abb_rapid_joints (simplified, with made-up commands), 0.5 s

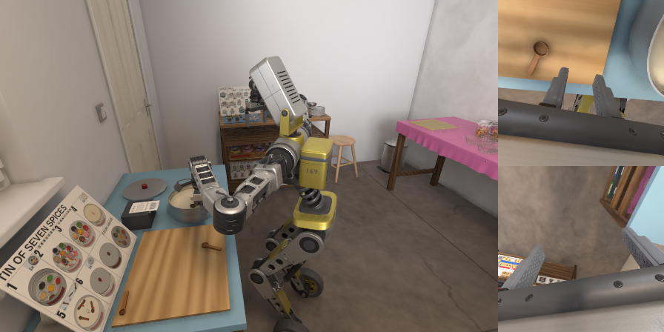R joints 141 72 -108 111 -64 113 -107, 330 -340 1077, 0 0 -100, 53 85 0, 110. L joints 82 88 -75 134 -85 96 69, 292 326 907, 0 0 -100, 39 -92 0, 36. Torso joints 331. Base. Camera -204 1027 1508, 36 -83 -43, -92 -38 -4
T_ROB_R: MoveAbsJ [141.3,72.5,-108.1,111.2,-64.0,113.1,-106.7], v10, fine, tool0;
T_ROB_R: g_MoveTo 110.0;
T_ROB_L: MoveAbsJ [82.3,88.1,-74.7,133.9,-84.6,95.7,69.3], v10, fine, tool0;
T_ROB_L: g_MoveTo 35.7;
Set_torso [330.7];
Set_base [0.0,0.0,0.0];

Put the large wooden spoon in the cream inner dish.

T_ROB_R: MoveAbsJ [141.4,72.2,-108.0,110.9,-63.9,113.3,-106.7], v10, fine, tool0;
T_ROB_L: MoveAbsJ [83.2,110.9,-80.8,137.3,-86.0,90.1,29.2], v200, fine, tool0;
Set_torso [328.4];
